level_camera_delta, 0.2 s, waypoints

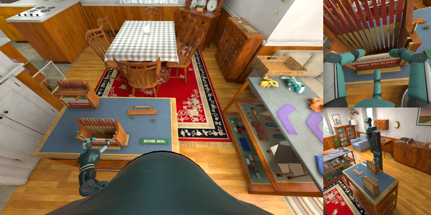R -372 678 233, -3 50 87, 74 59 -31, 66, tips 0 -41 148, 36 21 148, -36 21 148. Base. Camera 1693, 0 81 59, 100 0 0

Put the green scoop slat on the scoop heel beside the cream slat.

R504476496490513526499t500500500i500500500m500500500 B500500500
